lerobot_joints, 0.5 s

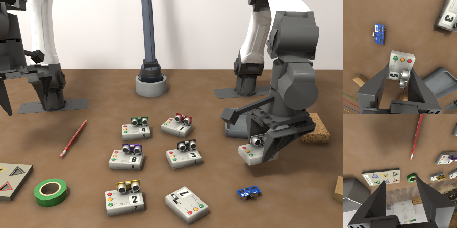R joints -6 -19 121 57 84 -2, 295 -309 120, 37 7 -93, 4 100 9, 75. L joints 12 28 84 69 91 113, 451 178 57, 0 3 -100, -98 -18 0, 49. Camera 1000 -105 480, -86 15 -49, 17 99 0
{"right_j1.pos": -6.3, "right_j2.pos": -18.5, "right_j3.pos": 120.5, "right_j4.pos": 57.1, "right_j5.pos": 83.9, "right_j6.pos": -1.8, "right_grip.pos": 100, "left_j1.pos": 12.3, "left_j2.pos": 28.1, "left_j3.pos": 83.9, "left_j4.pos": 68.6, "left_j5.pos": 91.5, "left_j6.pos": 112.5, "left_grip.pos": 66}

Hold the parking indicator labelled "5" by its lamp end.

{"right_j1.pos": -6.3, "right_j2.pos": -18.5, "right_j3.pos": 120.5, "right_j4.pos": 57.1, "right_j5.pos": 83.9, "right_j6.pos": -1.8, "right_grip.pos": 100, "left_j1.pos": 23.6, "left_j2.pos": 28.1, "left_j3.pos": 76.9, "left_j4.pos": 70.6, "left_j5.pos": 91.5, "left_j6.pos": 102.6, "left_grip.pos": 53}
